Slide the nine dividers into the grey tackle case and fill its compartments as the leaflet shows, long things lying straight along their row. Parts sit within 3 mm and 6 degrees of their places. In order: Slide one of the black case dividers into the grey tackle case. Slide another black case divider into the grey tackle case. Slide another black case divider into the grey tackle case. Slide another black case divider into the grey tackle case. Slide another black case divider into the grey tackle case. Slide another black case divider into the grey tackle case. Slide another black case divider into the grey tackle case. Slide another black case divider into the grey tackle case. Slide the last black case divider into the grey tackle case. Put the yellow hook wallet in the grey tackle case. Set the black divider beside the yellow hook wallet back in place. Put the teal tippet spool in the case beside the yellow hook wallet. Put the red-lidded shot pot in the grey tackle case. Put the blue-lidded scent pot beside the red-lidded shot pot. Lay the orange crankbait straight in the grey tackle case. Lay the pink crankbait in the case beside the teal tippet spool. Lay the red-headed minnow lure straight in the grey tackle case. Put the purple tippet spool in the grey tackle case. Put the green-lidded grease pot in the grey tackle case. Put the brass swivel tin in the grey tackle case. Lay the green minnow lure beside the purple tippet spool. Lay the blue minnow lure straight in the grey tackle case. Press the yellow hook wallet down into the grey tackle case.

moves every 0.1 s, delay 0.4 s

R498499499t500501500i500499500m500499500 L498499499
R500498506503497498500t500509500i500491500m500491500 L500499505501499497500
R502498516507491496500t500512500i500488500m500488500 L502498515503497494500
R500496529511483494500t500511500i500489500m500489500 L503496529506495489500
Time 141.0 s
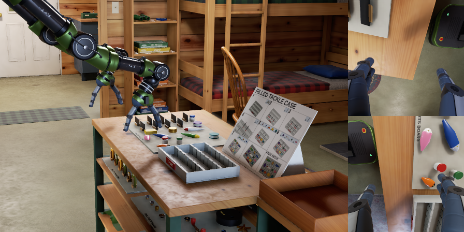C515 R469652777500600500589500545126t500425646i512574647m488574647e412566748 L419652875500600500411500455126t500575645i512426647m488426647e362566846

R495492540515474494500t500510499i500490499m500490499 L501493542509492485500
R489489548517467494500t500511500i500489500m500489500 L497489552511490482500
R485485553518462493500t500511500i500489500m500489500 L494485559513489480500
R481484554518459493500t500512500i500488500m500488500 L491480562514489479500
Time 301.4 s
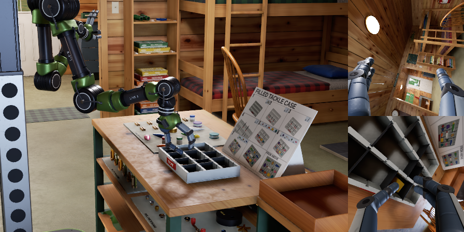C515 R511657723553582479579443478029t500477645i512523647m488523647e417620761 L394570991535471589510596527126t500575645i512426647m488426647e349625876

R496500500489446536500t500497501
R497501500495447539500
R498501500499448535500
R498502501502447529500
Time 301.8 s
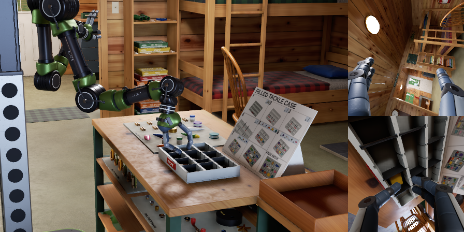C515 R510657722546588485588459525022t500481644i512520646m488520646e419620762 L394570991535471589510596527126t500575645i512426647m488426647e349625876

R498503501502444518500
R498503502502441509500
R498503503502439503500
R498503503502441500500
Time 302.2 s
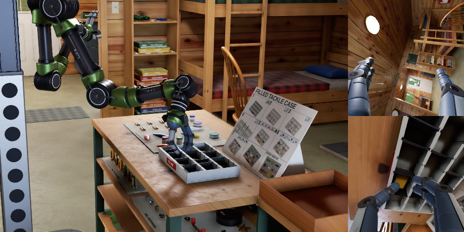C515 R508658723513599497566494575026t500478645i512521647m488521647e430615761 L394570991535471589510596527126t500575645i512426647m488426647e349625876

R499503502501450500500
R500503502501461499500
R500503501501476499500
hold
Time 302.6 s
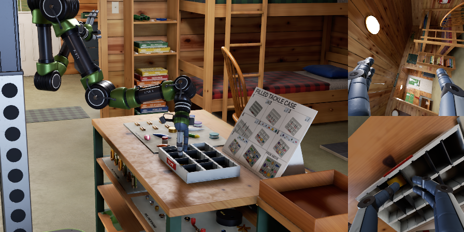C515 R508660723500600504516496599026t500478645i512521647m488521647e428616762 L394570991535471589510596527126t500575645i512426647m488426647e349625875

hold
R499499500500499500500
hold
hold
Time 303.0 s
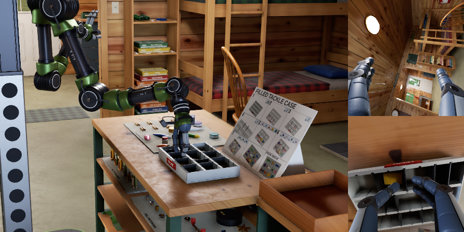C515 R508661724498600505466495594026t500478645i512521647m488521647e422619763 L394570991535471589510596527126t500575645i512426647m488426647e349625876

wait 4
R499506500t500505500i500495500m500495500
R499513501
R498518501i500495500m500495500
R499518501t500505500i500495500m500495500
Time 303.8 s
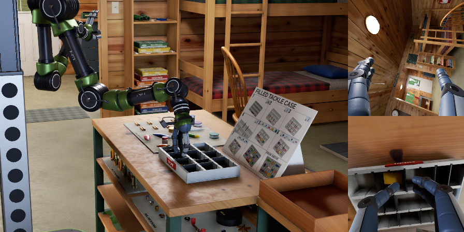C515 R508661724498600505464495593026t500478645i512521647m488521647e422619763 L394570991535471589510596527126t500575645i512426647m488426647e349625876

R499514500t500505500i500495500m500495500
R499509500i500495500m500495500
Rt500505500i500495500m500495500
Rt500505500i500495500m500495500
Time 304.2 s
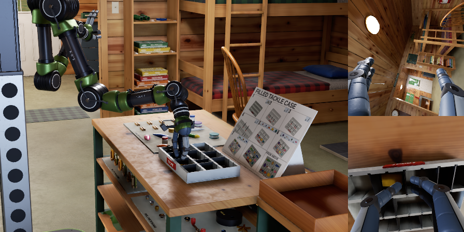C515 R508665724498600505464495593017t500483645i512516647m488516647e421619763 L394570991535471589510596527126t500575645i512426647m488426647e349625876

Rt500505500i500495500m500495500
Rt500505500i500494500m500494500
R499496500t500503498i500497498m500497498
R499492500t500511494i500491495m500492495
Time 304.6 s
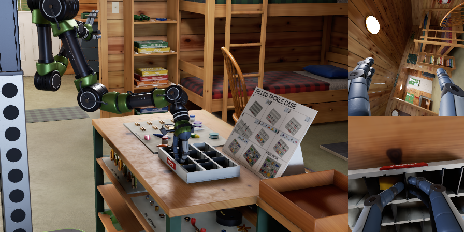C515 R508668724498600505464495593005t500488645i512511647m488511647e421619763 L394570991535471589510596527126t500575645i512426647m488426647e349625876

R499487500t500518489i500486492m500486492
R499482500t500519490i500485493m500485493
R499476500t500518490
R499472501
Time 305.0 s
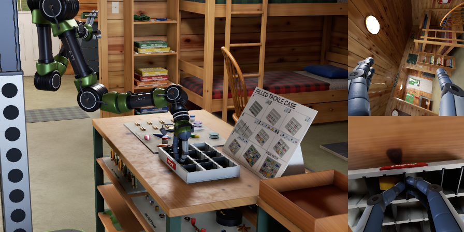C515 R508668724498600505464495593000t500491645i512508647m488508647e421619763 L394570991535471589510596527126t500575645i512426647m488426647e349625876

R498475504i500485493
R496481509t500517491
R493488515
R491493520
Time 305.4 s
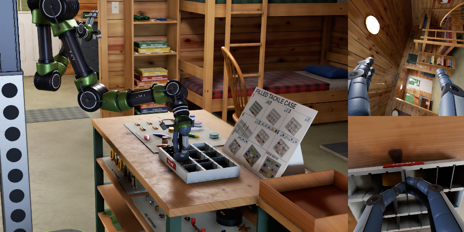C515 R508662724498600505464495593000t500493644i512507646m488507646e421619763 L394570991535471589510596527126t500575645i512426647m488426647e349625876

R491498520
R492502517
R495503511
R497502505
